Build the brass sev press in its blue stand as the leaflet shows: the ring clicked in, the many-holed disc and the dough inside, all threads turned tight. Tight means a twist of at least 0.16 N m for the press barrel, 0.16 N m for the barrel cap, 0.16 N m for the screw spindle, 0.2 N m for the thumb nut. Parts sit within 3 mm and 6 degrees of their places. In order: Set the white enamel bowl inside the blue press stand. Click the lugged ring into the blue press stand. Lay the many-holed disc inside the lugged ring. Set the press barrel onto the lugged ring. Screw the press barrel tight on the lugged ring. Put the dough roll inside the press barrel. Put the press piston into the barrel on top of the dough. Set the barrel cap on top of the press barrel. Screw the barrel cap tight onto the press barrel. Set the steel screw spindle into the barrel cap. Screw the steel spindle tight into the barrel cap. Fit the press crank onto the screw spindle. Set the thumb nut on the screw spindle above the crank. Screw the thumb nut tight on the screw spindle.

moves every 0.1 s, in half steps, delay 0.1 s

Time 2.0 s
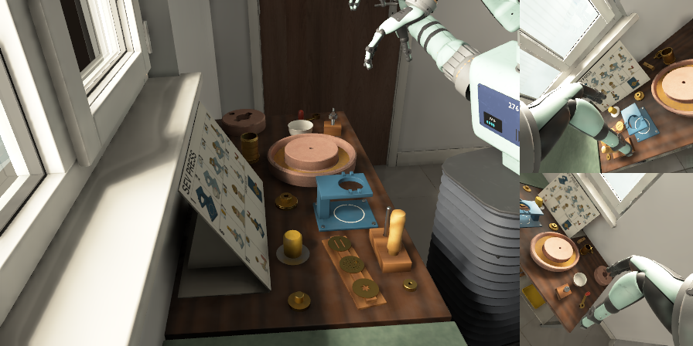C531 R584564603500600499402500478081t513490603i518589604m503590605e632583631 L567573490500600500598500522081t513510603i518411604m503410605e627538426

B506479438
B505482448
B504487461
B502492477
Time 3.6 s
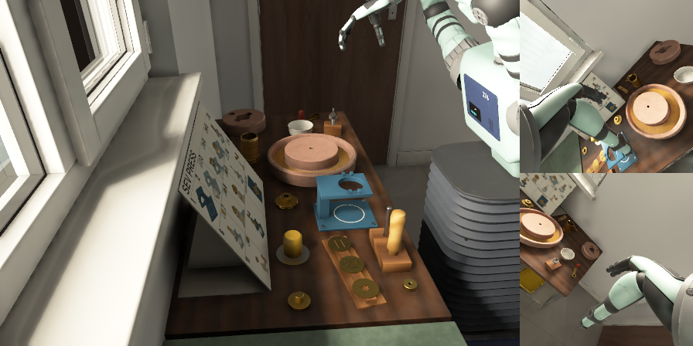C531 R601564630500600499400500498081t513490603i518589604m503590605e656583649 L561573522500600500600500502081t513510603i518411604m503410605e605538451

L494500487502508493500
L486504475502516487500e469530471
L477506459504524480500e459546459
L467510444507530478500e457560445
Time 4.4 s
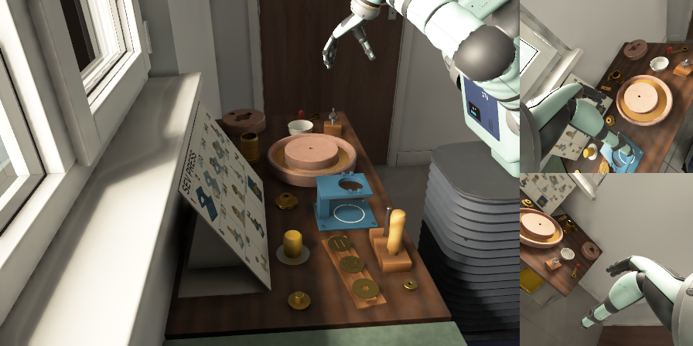C531 R601564630500600499400500498081t513490603i518589604m503590605e656583649 L549578502524597505591479464081t513510603i518411604m503410605e593556432

L452546335520538496500e508598406
L460554320518534503500e528600410
L475558310515530511500e538592416
L493558310509526516500e555576423
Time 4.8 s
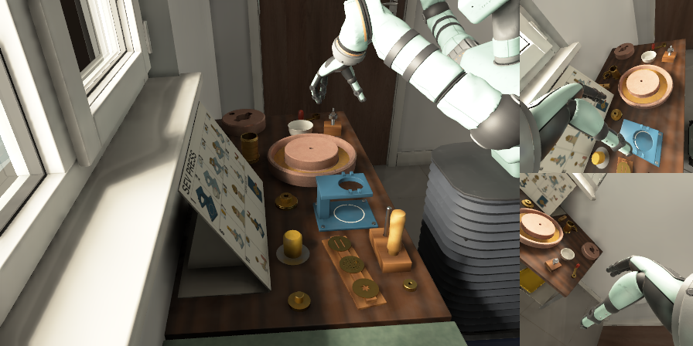C531 R601564629500600499400500498081t513490603i518589604m503590605e656583649 L538589465527595512577486438081t513510603i518411604m503410605e595578411

L510552316501522520500e568556432
L523546329496520522500e566538445
L533536346493518522500e565528456
L539524371489516520500e556518467
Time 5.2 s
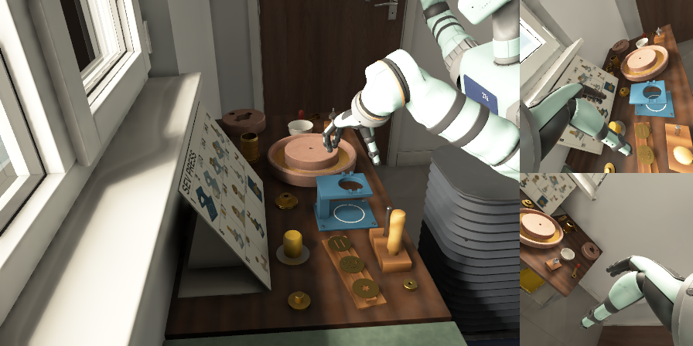C531 R601564629500600499400500498081t513490603i518589604m503590605e656583649 L540601426513599510567499426081t513510603i518411604m503410605e610591395

L537516396488512516500e548508476
L531510423486510512500e535502485
L523502448489508509500e522498492
L513498473494506505500e506500498
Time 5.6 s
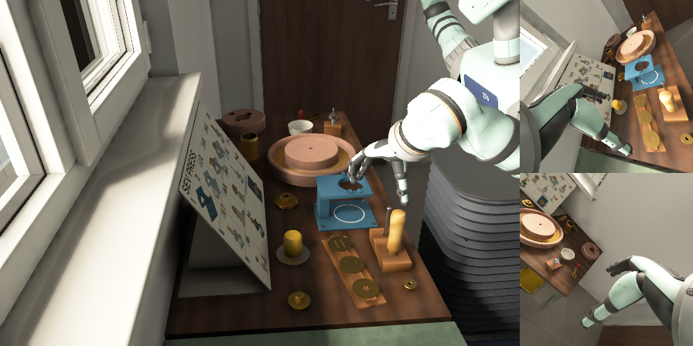C531 R601564629500600499400500498081t513490603i518589604m503590605e656583649 L546604404501600502561501420081t513510603i518411604m503410605e622593388

hold
L503498500
hold
L503498500
hold
R503498500501498502500
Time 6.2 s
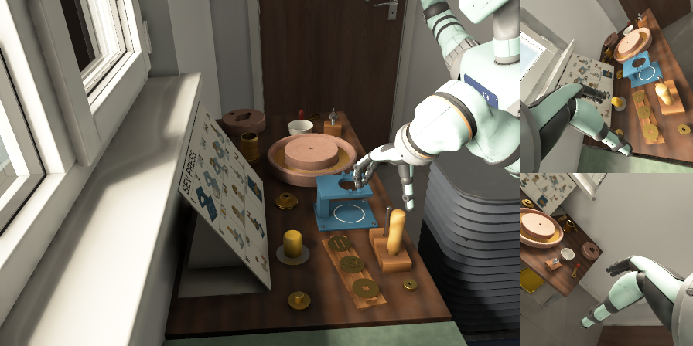C531 R601564629500600500400500498081t513490603i518589604m503590605e656583649 L547605402500600500559500419081t513510603i518411604m503410605e623593388

R498500501504494502500
R494502502507486502500
R489504502511478504500
R483508502515472508500
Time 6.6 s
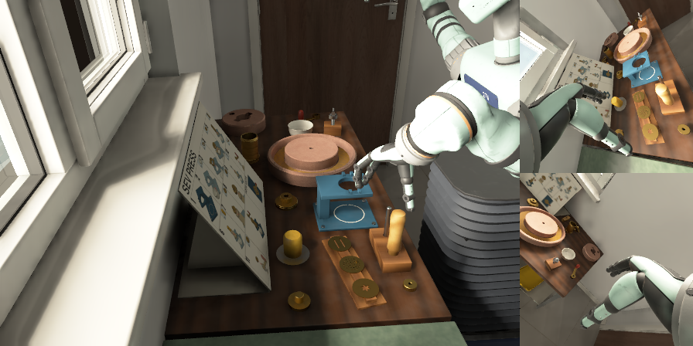C531 R599565630499600504400499491081t513490603i518589604m503590605e656583649 L547605402500600500559500419081t513510603i518411604m503410605e623593388

R477510498516466512500
R471510494517460514500
R463510487519452518500
R456510480518446524500
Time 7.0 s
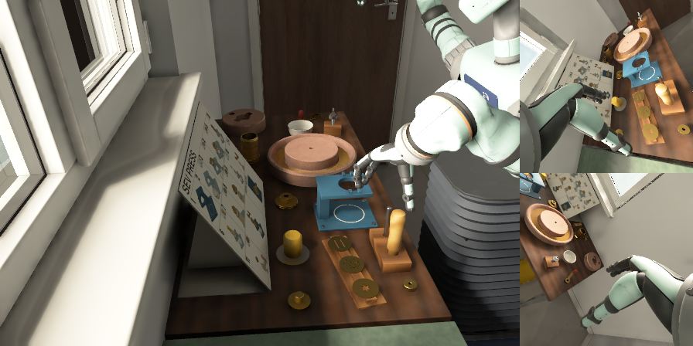C531 R593568629487598515407494463081t513490603i518589604m503590605e655586650 L547605402500600500559500419081t513510603i518411604m503410605e623593388

R450508470513442531500
R445502458509440537500e486526505
R443496444504438544500e480528504
R442488431498440552500e480530504
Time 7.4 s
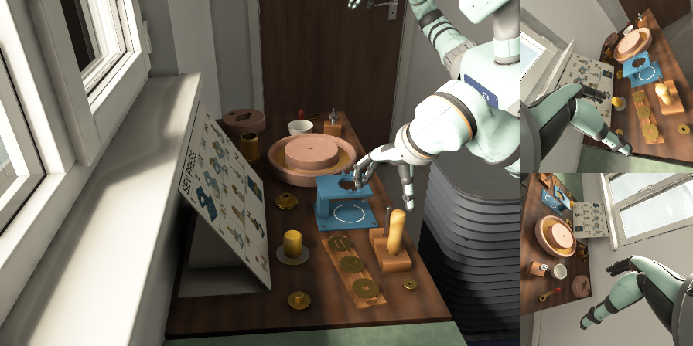C531 R579569621457590513436480426081t513490603i518589604m503590605e653590651 L547605402500600500559500419081t513510603i518411604m503410605e623593388

R444478424489442557500e477530504
R450464419479448561500e473530502
R454452420469456562500e469528501
R457442429459466562500
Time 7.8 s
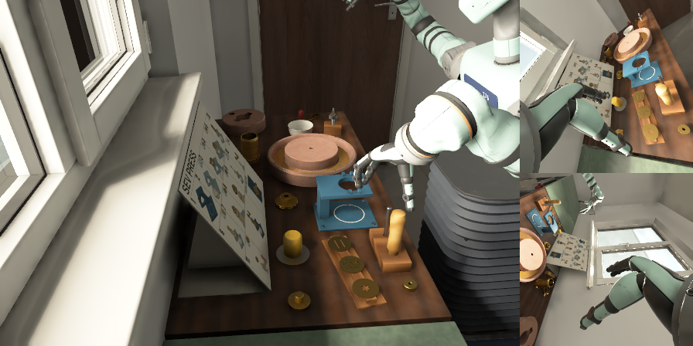C531 R566563603425563481484455412081t513489603i518589604m503590605e648596652 L547605402500600500559500419081t513510603i518411604m503410605e623593388

R456434443449478557500
R453434461443492550500
R446440478441506538500e455526494
R434456494441518527500e457518493
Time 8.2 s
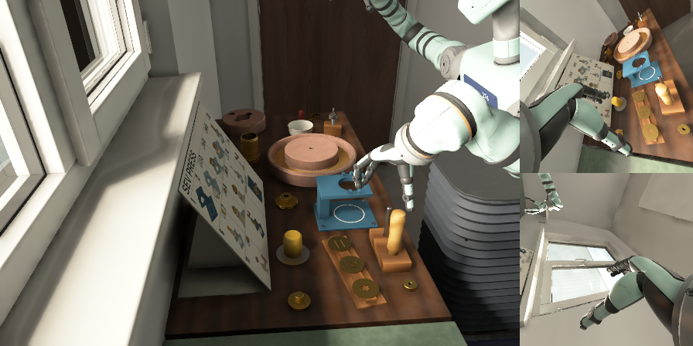C531 R554548591412518456518426435081t513489603i518589604m503590605e639601651 L547605402500600500559500419081t513510603i518411604m503410605e623593388

R423480509445530510500
R413506512454540495500e446516486
R412530505464544483500e443508483
R417556496478544472500e443500480
